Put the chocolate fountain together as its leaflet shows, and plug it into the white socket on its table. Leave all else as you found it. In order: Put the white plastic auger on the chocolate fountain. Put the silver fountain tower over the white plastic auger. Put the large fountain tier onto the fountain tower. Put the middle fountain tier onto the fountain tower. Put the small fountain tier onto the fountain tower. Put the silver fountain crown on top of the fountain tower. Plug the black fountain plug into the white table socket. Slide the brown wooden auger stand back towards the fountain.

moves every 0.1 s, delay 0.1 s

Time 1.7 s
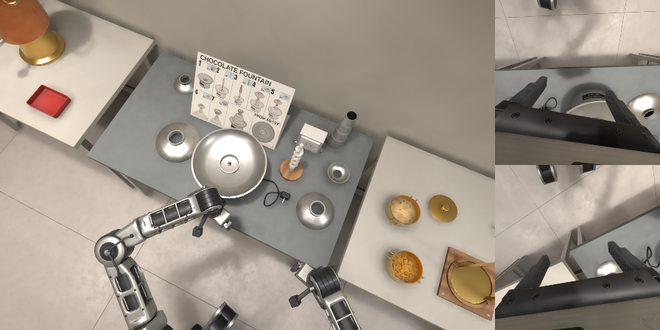C569 R549765253500600500424500566110e573720186 L474764305500600500425499566110e409721276

hold
R501500499501501501500 L500500500500501501500
R501500499502502503500 L501499500501503502500
R503499498503503506500 L502498500502506503500
R505499497504505508500 L502497499503509504500
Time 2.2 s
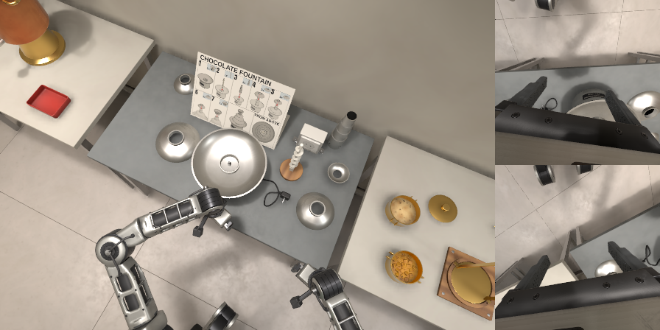C569 R549764252497600502426496567110e575720184 L474764305498600501427497568110e410721276

R507499495506507511500 L502496499504511506500
R507498494508508513500 L503495500505513507500
R508498494508509514500 L504494499505515508500
R509498495508509514500 L503494499505515508497
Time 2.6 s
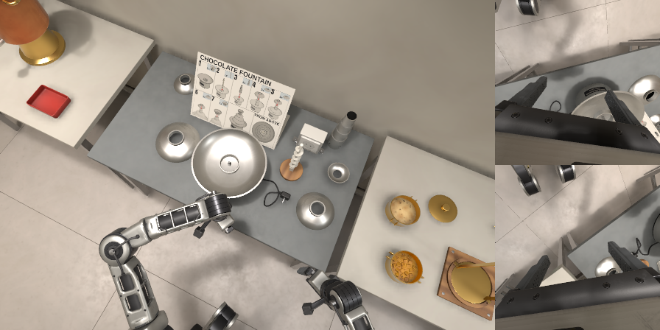C569 R553764250480597514436477573110e582724176 L476762305489599509441486580110e413718276

R509498494508509514500 L504494500505515508500
R509498494508509515497 L504493500505515509500
R509497494508509515500 L504493500505515509500e510489498
R509497494508509514500 L505493500505515508500
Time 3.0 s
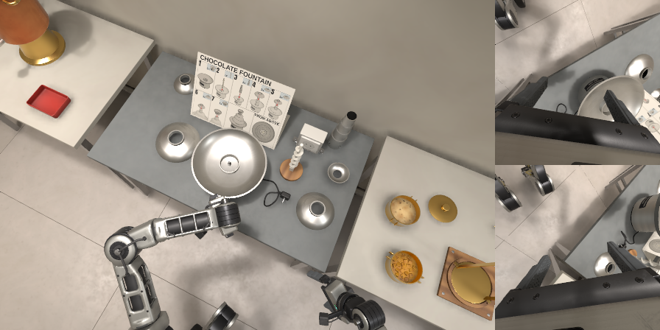C569 R557763248462588529455455577107e590731164 L477759305479596520464473589107e418715276

R509497494508509514500 L504493500505515508500
R510497494508509514500 L504494500505515508500
R510496494508510514500 L505493500505515508500
R509496494508510514500 L506492500505515508497
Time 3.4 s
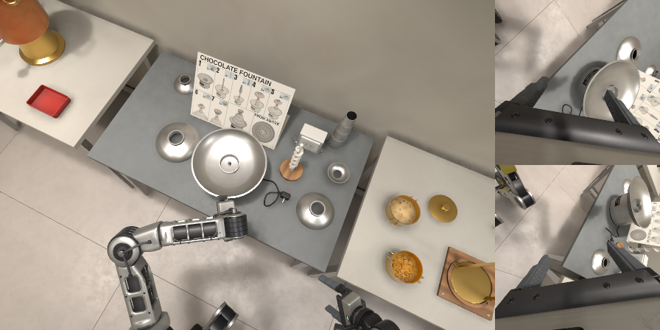C569 R561761245450574546477438575107e595738152 L479756305474591533490463592107e422712275

R510497494508510514500 L506493500505515509500
R510496494508509514497 L505493500505515509500
R510496494508510514500e500510473 L505492500505515508500e505492496
R510496494507510513500 L506492500505515508500e505491495
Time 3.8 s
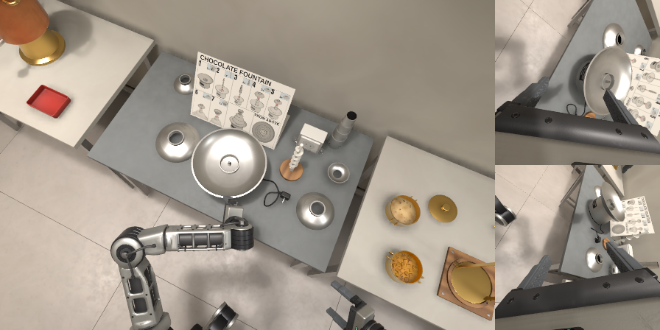C569 R565759242445555562503427568104e597746139 L482753305472584546517457589104e425709275

R510495493507510513500 L506493500505514509500
R510495494508510514500 L507493500505515509497
R511495494508511514500 L507492500505515508500
R511496493507511513497 L507492500505515508500
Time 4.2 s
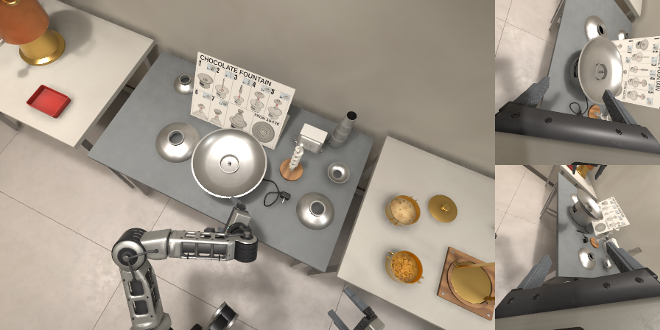C569 R570757239446535577530423556104e596750128 L485749305473576559542454578101e427706273

R510495493507511513497 L507492500505515509500
R510495494507512513500 L507492500505515509500
R510494494506512513500 L507492499505514508500
R510494494505512513500 L507493499505514508500
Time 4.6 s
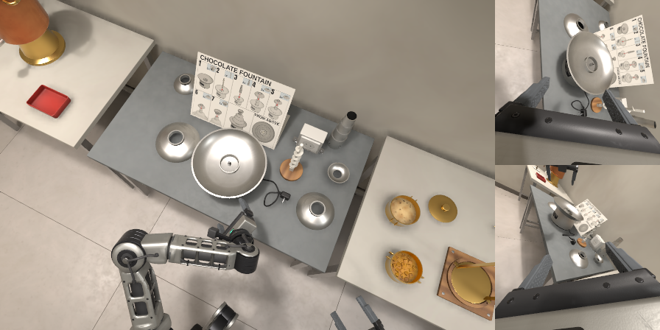C569 R575755236456517588554426540101e593754117 L488746305478568570565456562101e428704272

R511494494505513512500 L508493499505515509500
R511494494504513512500 L508492500505515509500e499494495
R510493494504513513500 L508492499505515509500
R510493495503514512500 L508492499504515509500
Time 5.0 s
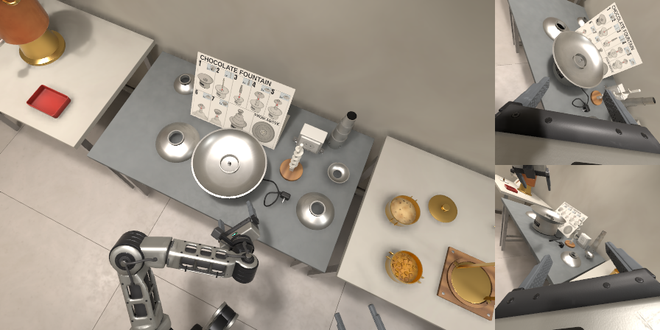C569 R579752234473503596574436523101e590755110 L491742304487559580582462542101e427702271

R510493495502514512500 L508492499504514509500
R510492494502514512500 L508492498505514508500
R510492494501514512500 L509493498506515508500
R510491495501514512500 L508493498505515509500
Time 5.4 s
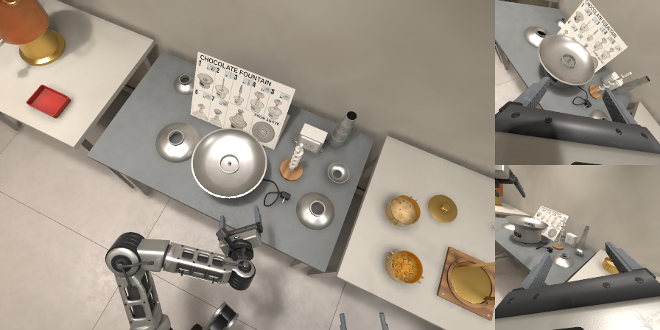C569 R584749231495497600587451503101e588753104 L495739304498552585594472519101e426701269

R511491494500514512500 L508493498505514509500
R511492493499514512500 L509492498505515509500
R511491493498514512500 L509493498505515509500
R510491494496514512500 L509493497505514508500e493506502
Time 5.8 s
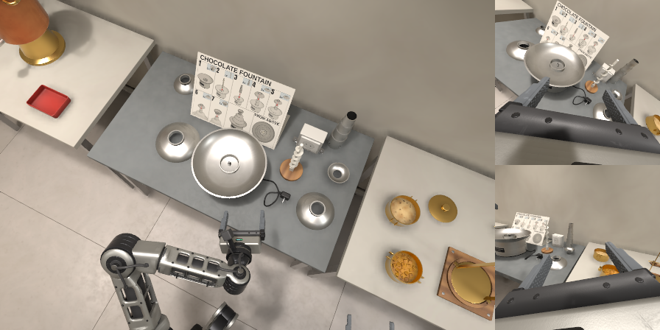C569 R589745228517498599593469483101e587748102 L499736303511546588599485495101e423701269

R510490493495514512500 L508494497505513508500e494507504
R510490493494513512500 L507495498504511507500
R510489492494513512500e505496509 L505496498503508505500
R510489492493513512500 L503498499502505503500
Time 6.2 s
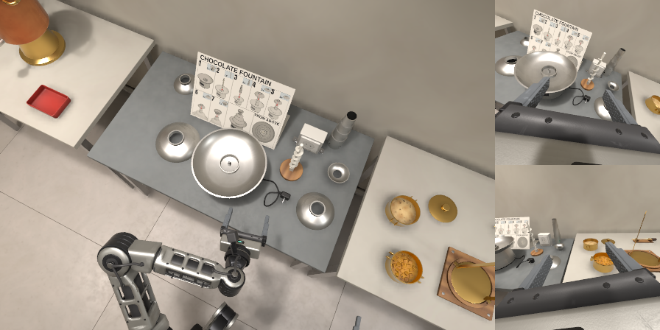C569 R593740225537511592592484465101e588745104 L502733301522542588597498476101e420703270

R509489491492512513500 L502499500501503501500
R509488490492511512500
R508489491492510511500
R507490492493509510500 L500500500500500500500
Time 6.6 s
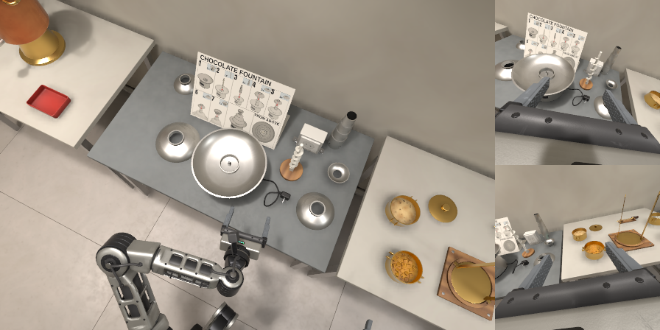C569 R597735221549529582587495451101e590742109 L503733301525541588596500473101e419704270

R504493494494507507500
R502495495496505505500
R502497497
hold
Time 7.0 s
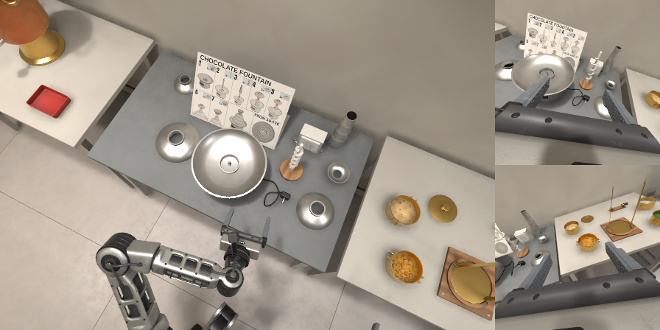C569 R599732218552540575582500443101e592738114 L503733301525541588596500473101e419704270

hold
hold
B500500502
B500500509
B499500518
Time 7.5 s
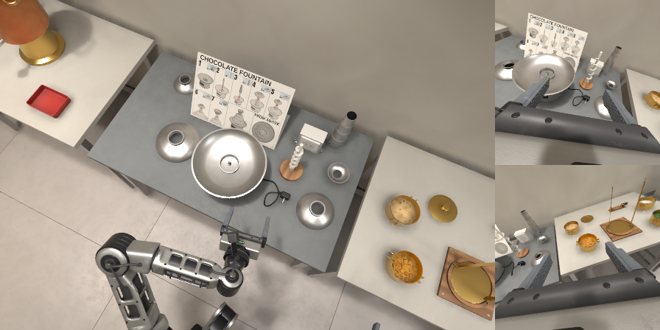C569 R599732219552540575582500443101e592738114 L502733301525541588596500473101e419704270

B499500527
R499500501 L499500500 B499500535
L499500500 B499500543
B498500551
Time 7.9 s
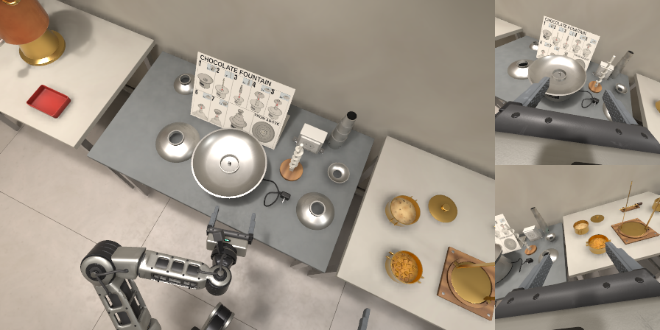C569 R593732230545540580587500451101e595738124 L489733303516541590598500482101e411704265

B498500557
L499500500 B498500563
B497500568
R499500501 B497500572
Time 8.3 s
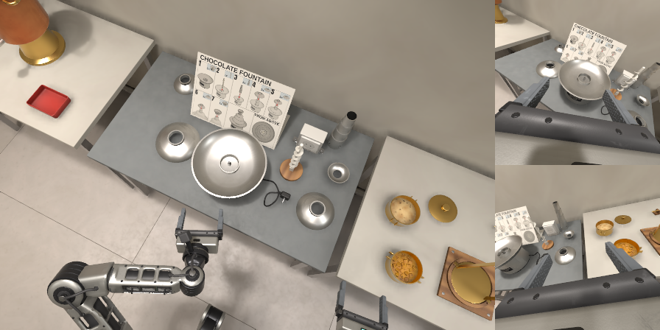C569 R579732251529540587595500468101e600738145 L463733303500541591600500500101e393704252

B497500576
L500500500 B498499578
B497499579
B497500579
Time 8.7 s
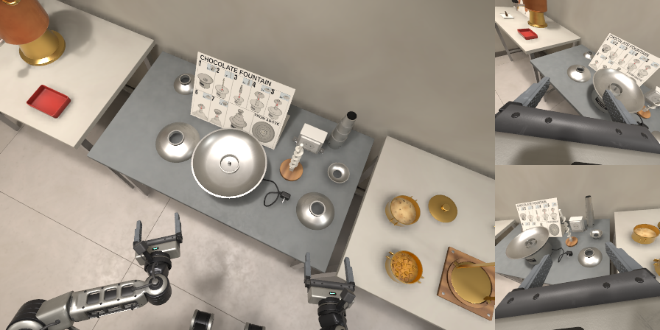C569 R555732273508540591600500491101e601738175 L430733296478541589597500524101e375704230

B497500579
B498500577
B498500575
B497500571
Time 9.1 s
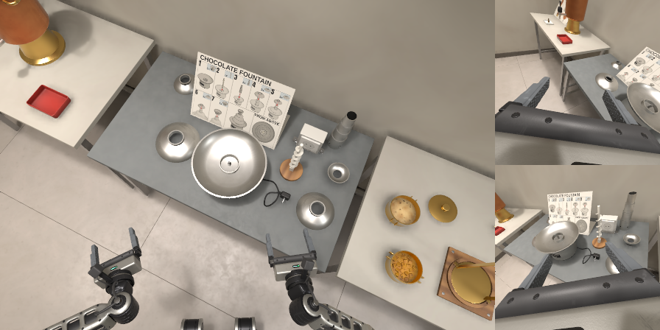C569 R526732288486540590599500515101e594738205 L399733281457541581588500547101e361704203

B497500566
B498500560
R501500500 B499500555
B498500548
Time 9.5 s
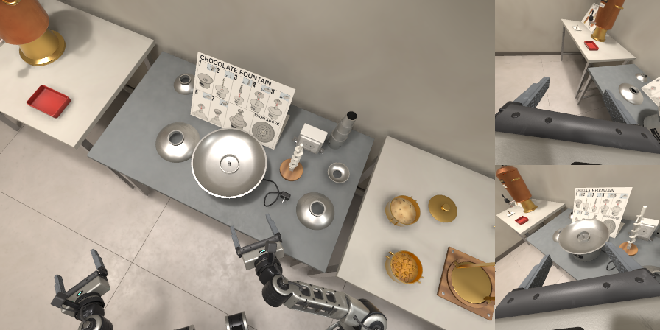C569 R499732296468540586594500535101e583738229 L377733263442541571577500563101e355704179

L501500500 B498500540
B499500532
R501500500 B500500524
L500500501 B500500515
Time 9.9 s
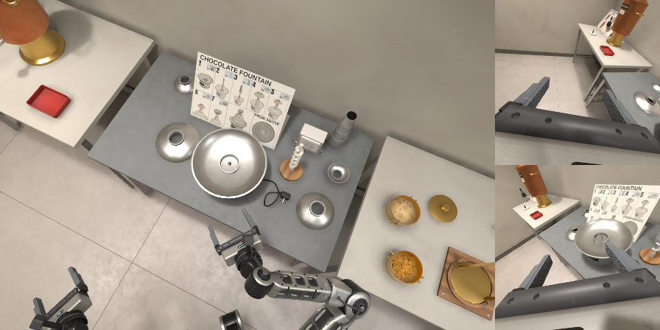C569 R484732298458540581589500546101e573738242 L366733251434541563569500572101e354704163

R501500500 L501500501
R501500500 B504500501
B514500502
B526500504
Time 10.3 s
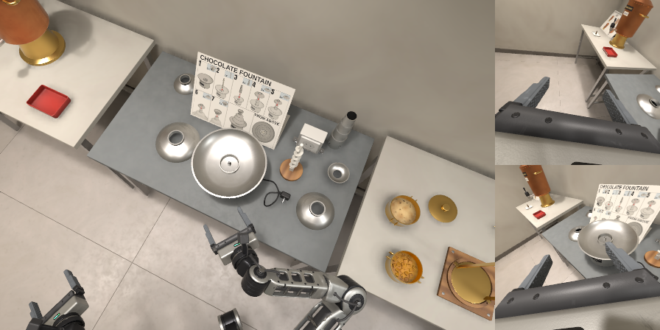C569 R481732299457540581588500547101e571738245 L364732250433541562568500573101e354704161

R499501502499500500500 B537500505
R500501501 B546500506
B553500507
B559500508
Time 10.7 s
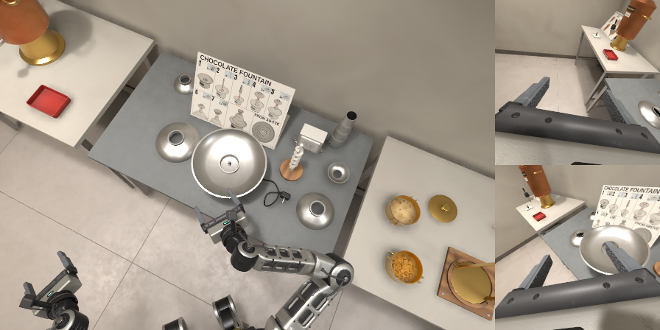C569 R472732315455541580587500549101e564738260 L356732265432541561567500575101e348704173

B562501509
B564501509
B564501509
B562500509
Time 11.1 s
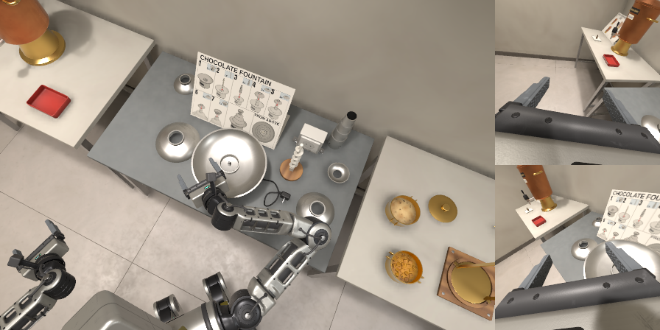C569 R457732341453541578586500551101e551738288 L342733288430541559565500576101e337704195

B558500508
B552500507
B545501506
B536500505
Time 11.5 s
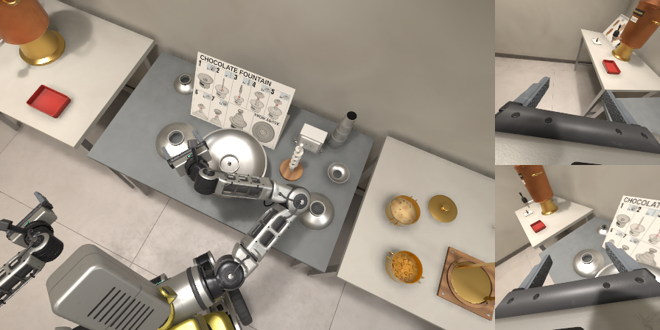C569 R443733364451541577585500553101e537738314 L329733308429541557563500578101e327704216

B526500504
B515500503
B505500500
B501500492
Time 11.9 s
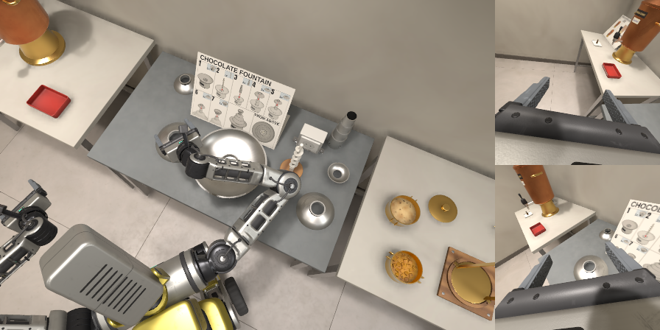C569 R437733373450541577584500554101e531738327 L324733316428541556562500579101e321704226

B501500481
L500500501 B504500469
L500500501 B506500458
R501500500 B507500448
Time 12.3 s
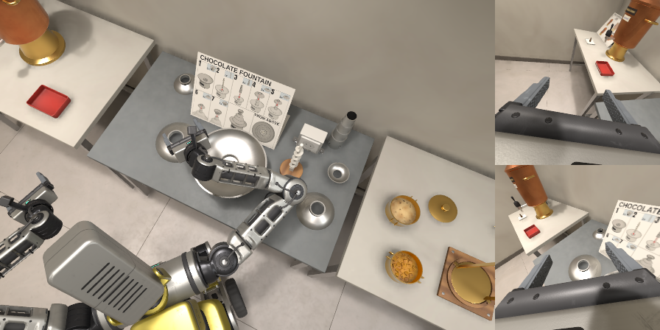C569 R446732373456541580588500548101e535738322 L329732324433541562567500574101e320704233

R501500500 L501500501 B508500440
R501500500 B509499434
B509499429
B509499425
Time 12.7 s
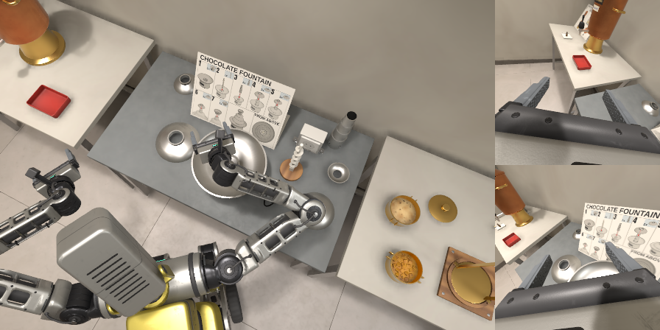C569 R472732373472541587595500530101e548738306 L347733347445541573580500560101e321704258

L500500500 B509500424
B509500425
R500500500 B509499428
B509499433
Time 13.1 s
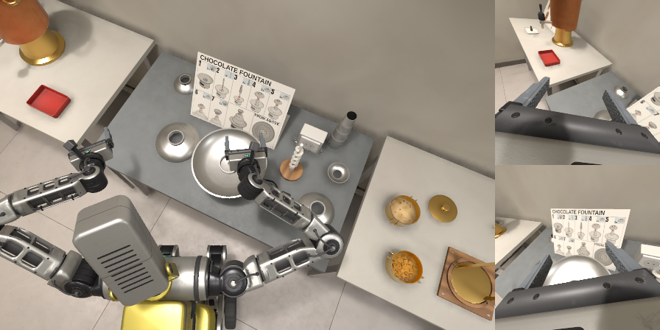C569 R501732364493541591600500507101e560738282 L374733369464541584592500539101e328704288

B508499439
B506500447
B505500456
R499500500 L499500499 B504500466
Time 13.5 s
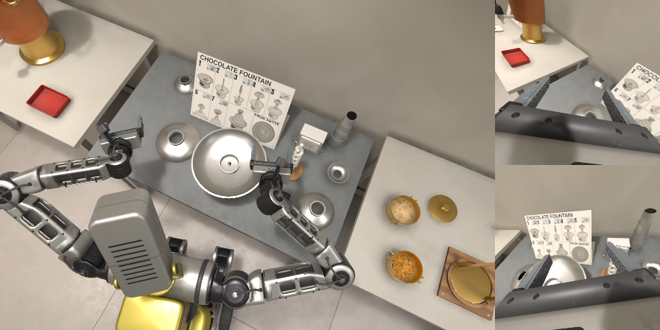C569 R523732354510541591599500489101e566738260 L398733381480541589597500522101e339704311

R499500501 L499500500 B503500478
B501500490
R499500501 L498500500
hold
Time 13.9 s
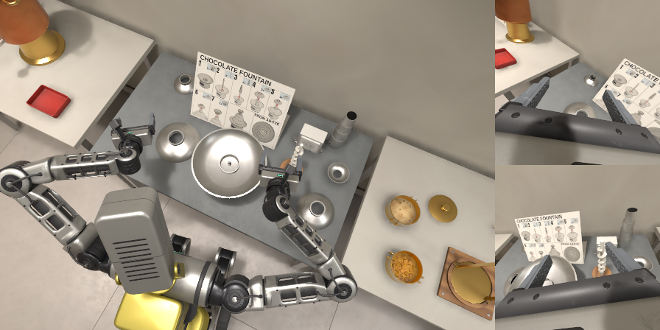C569 R528732350515541590599500484101e566738252 L406733384485541590599500517101e344704319

hold
hold
R504503498501500500491 L502505501
R508506496501500500471 L505512502500501500500
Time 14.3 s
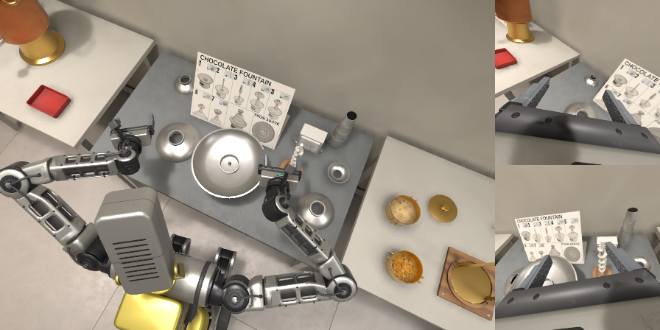C569 R528733350515541590599500484101e566738253 L406733384485541590599500517101e343704319

R514510493501500500500 L508521504500502501500
R519513492503500499474 L511529506500503501497
R524518495503501499500 L514536507501504500500
R527521499503501500500 L516542507501504500500
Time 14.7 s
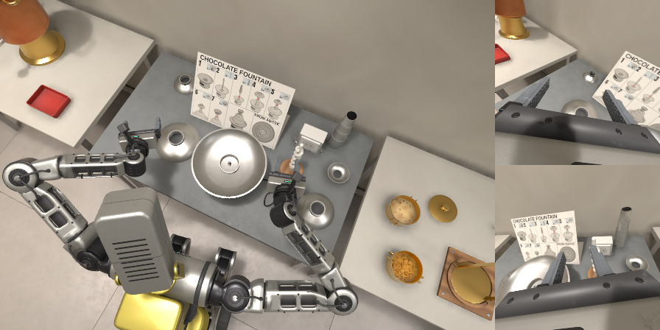C569 R535738347516537591599500483046e567742244 L410743386488540591599501513098e346706323

R523519506503500500500 L517545508500503500500
R518516510 L518546508501503500500e519521525
R512512510 L516547508501503500500e520525525
R507507507500500499497 L515546508501502500500e520526523
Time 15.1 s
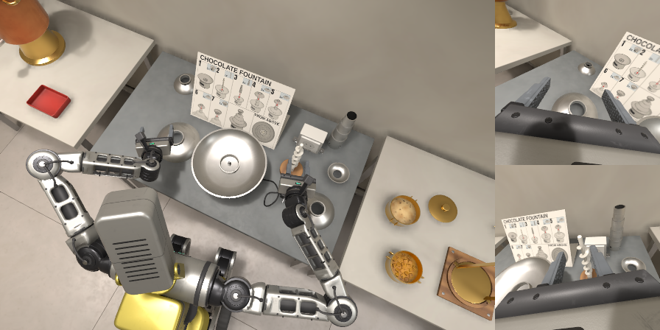C569 R545746350516535592599501483046e567745236 L417764389492539592600500508098e354713333

R503503504 L513545510e517534522
L510545511501501500500
R500500500 L507538511
L505530511e507522508
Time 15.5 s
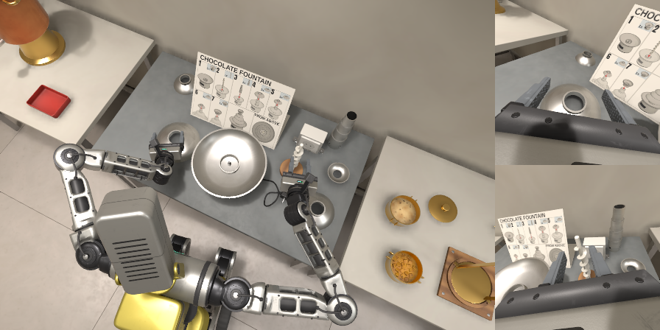C569 R546747351516534592599500483043e567745237 L423784394494538592600500507098e362727343

L503522508e502521505
L501514505501500500500e499516503
L500506502
hold
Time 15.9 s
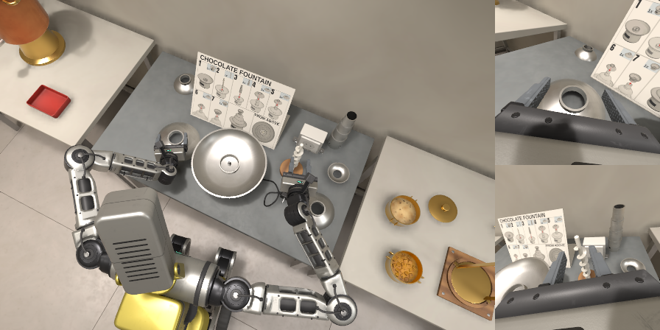C569 R546747351516534592599500483043e567745237 L424792397494537593600500506098e364736345

L500500500
hold
R500500501
R501502505
R502504510
R503507517501500501500
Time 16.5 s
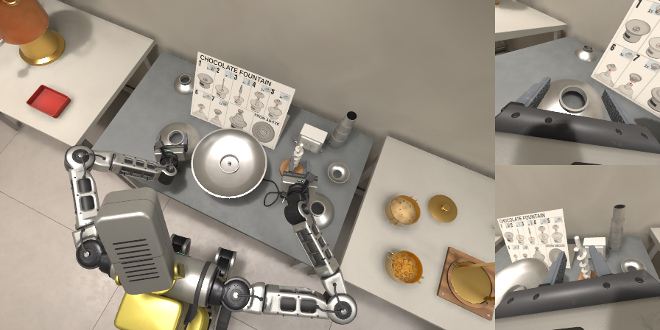C569 R546747353516534593599500483043e567745238 L424792397494537593600500506098e364736346

R504509522
R504510525
R504509524500500500496
R503507520
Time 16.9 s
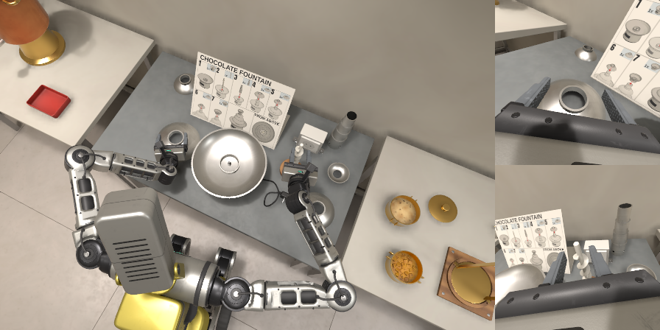C569 R548751363516534593599501483043e567746245 L424792397494537593600500506098e364736346

R502505515500500500491
R502504511
R502503508
R501502505
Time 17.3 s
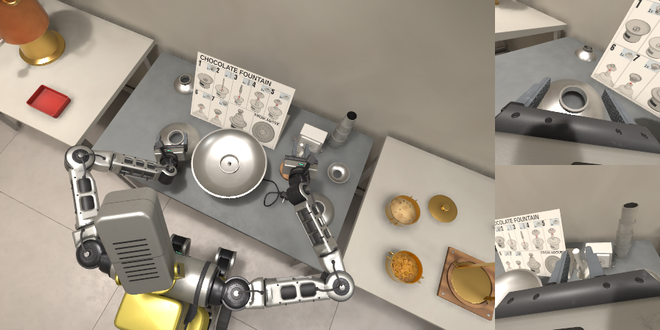C569 R549754369516534593599501483030e567747251 L424792397494537593600500506098e364736346

hold
hold
R500500500500500500470
hold
hold
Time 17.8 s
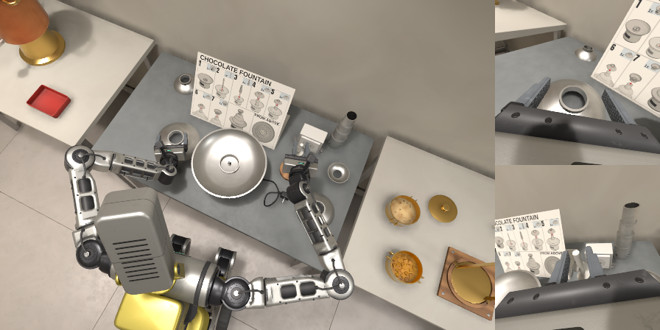C569 R549754370516534593599501483025e567747253 L424792397494537593600500506098e364736346

hold
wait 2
R500493500
R500485500e499492501
R499476500
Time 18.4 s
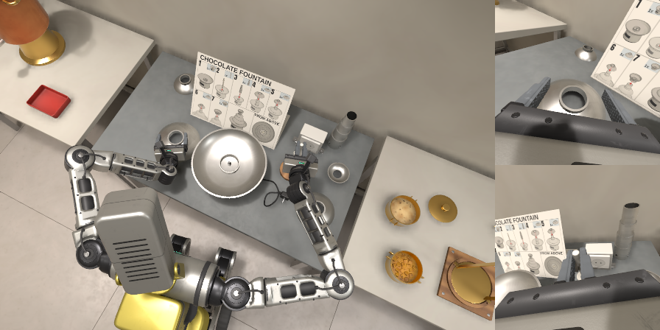C569 R549753370516534593599501483011e567747253 L424792397494537593600500506098e364736346

R498469499
R490463499
R480460499501500500500
R472460499
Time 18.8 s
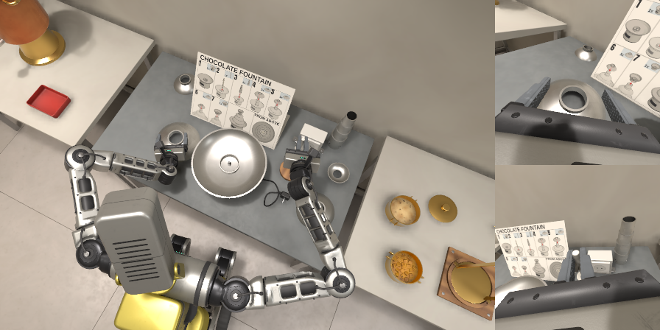C569 R548740370515534593599501483011e567742255 L424792397494537593600500506098e364736346

R466462498
R462464498
R460467498
R457471497
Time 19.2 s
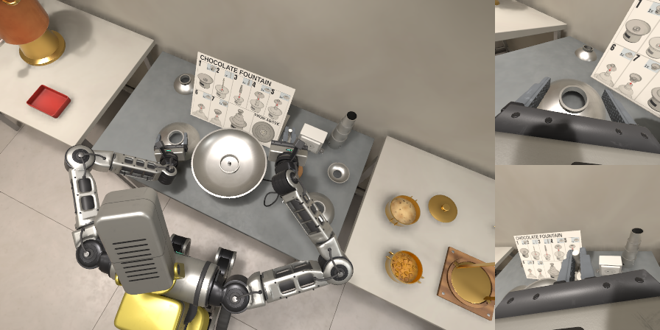C569 R533723369516533593599501483011e564735265 L424792397494537593600500506098e365736346

R454475497e483475526
R452481497
R451486496
R450491496
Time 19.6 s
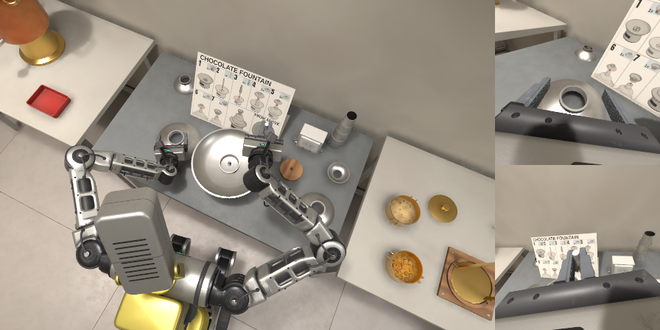C569 R513712368516533593599501483011e556725277 L424792397494537593600500506098e364736346

R450495496
R454503496
R462511496
R476518498
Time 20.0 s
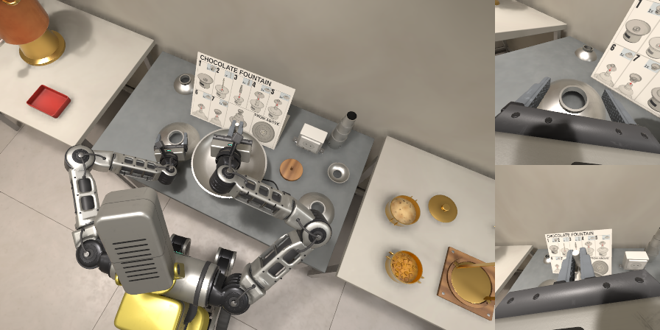C569 R491710366516533593599501483011e545717289 L424792397494537593600500506098e364736346

R488522499
R496520500
R499515500
R500508500
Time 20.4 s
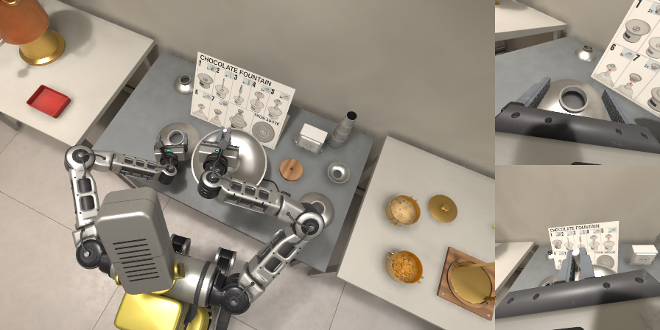C569 R484719365516533593599501483011e542718293 L424792397494537593600500506098e364736346

hold
hold
R501500500
R502500500
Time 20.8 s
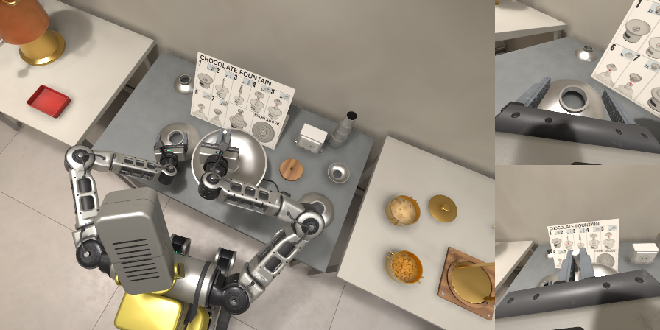C569 R484721365516533593599501483011e542719293 L424792397494537593600500506098e364736346

R502502499
R501504499
R500505500
R500505500
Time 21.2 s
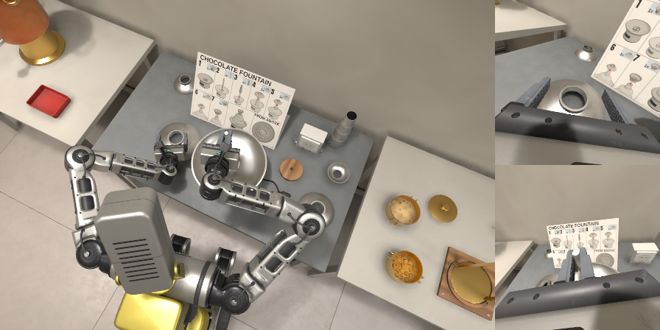C569 R485722365516533593599501483011e543720293 L424792397494537593600500506098e364736346

R500505500
R500505500
R500506500
R500506500
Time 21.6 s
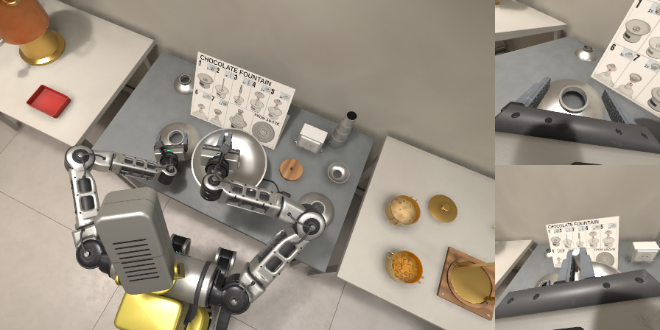C569 R484724365515533593599501483011e543721293 L424792397494537593600500506098e364736346

R500506500
R500505500
R500505500
R500506500
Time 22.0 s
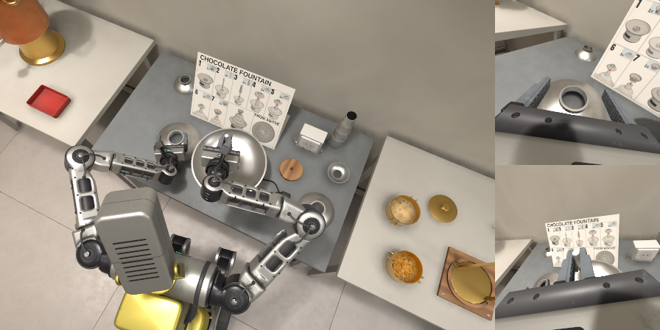C569 R485727365516533593599501483011e544722294 L424792397494537593600500506098e364736346

R500505500
R500504500
R500504500
R500504500
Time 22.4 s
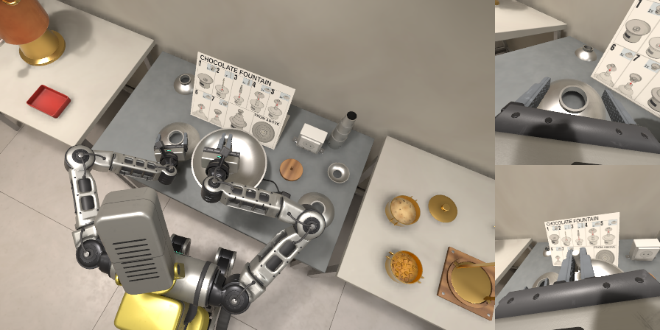C569 R484729365516533593599501483011e544723294 L424792397494537593600500506098e364736346

R500503500
hold
R500500500
hold
hold
R500500500
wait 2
R500500500500500500523
